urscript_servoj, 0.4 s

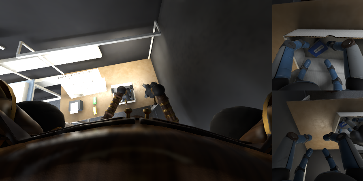R joints -31 -24 5 129 -4 -83 -31, 433 -115 269, 37 8 -93, 50 83 27, 60, tips 0 -40 179, 40 0 179, 0 39 179, -39 0 179. L joints -20 -14 1 95 1 -70 -14, 443 114 60, 17 -7 -98, -82 54 -19, 87, tips 0 55 179, 51 0 179, 0 -52 179, -51 0 179. Torso joints 712. Base. Head 2 69. Camera 90 1 1131, 36 1 -93, 3 -100 0
servoj([-0.5346, -0.4171, 0.0895, 2.2496, -0.0631, -1.4554, -0.5350]) # right
rq_move(177) # right
set_thumb([0.000, -0.040, 0.179]) # right
set_index([0.040, 0.000, 0.179]) # right
set_middle([0.000, 0.039, 0.179]) # right
set_ring([-0.039, 0.000, 0.179]) # right
servoj([-0.3483, -0.2523, 0.0151, 1.6594, 0.0177, -1.2165, -0.2528]) # left
rq_move(141) # left
set_thumb([0.000, 0.055, 0.179]) # left
set_index([0.051, 0.000, 0.179]) # left
set_middle([0.000, -0.052, 0.179]) # left
set_ring([-0.051, 0.000, 0.179]) # left
set_torso([0.712])
set_base([0.000, 0.000, 0.0000])
set_head([0.0282, 1.1985])

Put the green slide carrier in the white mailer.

servoj([-0.5345, -0.4158, 0.0896, 2.2471, -0.0632, -1.4548, -0.5351]) # right
set_thumb([0.000, -0.039, 0.179]) # right
set_index([0.039, 0.000, 0.179]) # right
set_middle([0.000, 0.040, 0.179]) # right
set_ring([-0.039, 0.000, 0.178]) # right
servoj([-0.3850, -0.4477, 0.0007, 1.9255, -0.0660, -1.2135, -0.1804]) # left
rq_move(146) # left
set_thumb([0.000, 0.052, 0.179]) # left
set_index([0.052, 0.000, 0.178]) # left
set_base([0.000, 0.000, 0.0001])
set_head([0.0256, 1.1979])
